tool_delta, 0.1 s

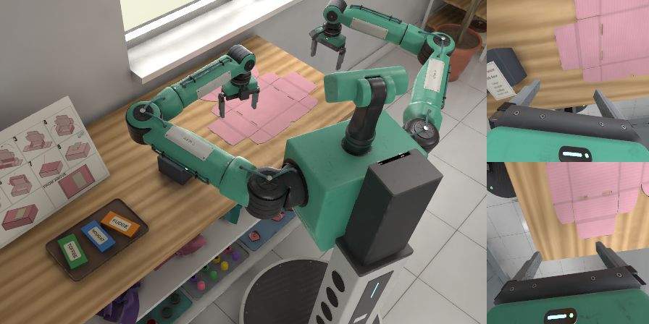R 375 1114 1562, 1 100 -1, -72 1 69, 110. L 41 1126 1270, 0 100 0, 90 0 44, 110. Base. Camera 1293, 4 74 67, 100 -5 0

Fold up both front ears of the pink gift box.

R500500506 L499501503500500505500 B500500500
